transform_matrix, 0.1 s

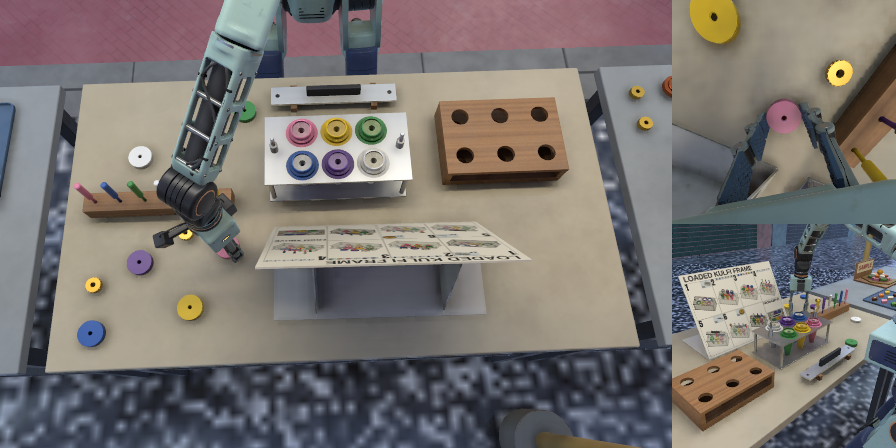R 607 -187 24, 0 1 -100, -73 -68 -1, 48. Base. Camera 907 18 1022, -32 2 -95, 4 100 1
matrix: 0.685 -0.729 0.001 0.607 -0.729 -0.685 0.007 -0.187 -0.004 -0.006 -1.000 0.024; gripper: 0.048
base: 0.000 0.000 0.000

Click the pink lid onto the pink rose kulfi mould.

matrix: 0.684 -0.729 0.002 0.607 -0.729 -0.684 0.008 -0.187 -0.004 -0.007 -1.000 0.030; gripper: 0.041
